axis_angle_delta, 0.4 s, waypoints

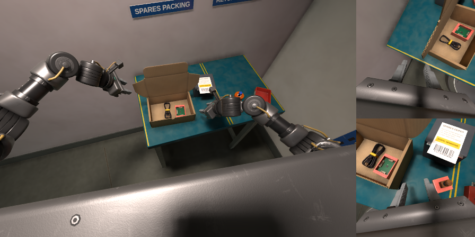R 525 -224 69, 55 23 -80, 53 -84 12, 44. L 639 148 172, 38 -36 -85, -91 -33 -27, 44. Base. Camera 115 -11 742, 48 -8 -87, -17 -99 0

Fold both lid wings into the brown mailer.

right position: 9.3 -1.4 7.1; rotation: -0.11 -0.20 0.97 28.7
left position: 0.0 0.0 0.0; rotation: -0.69 0.33 0.64 0.1
base: 0.0 0.0 0.0
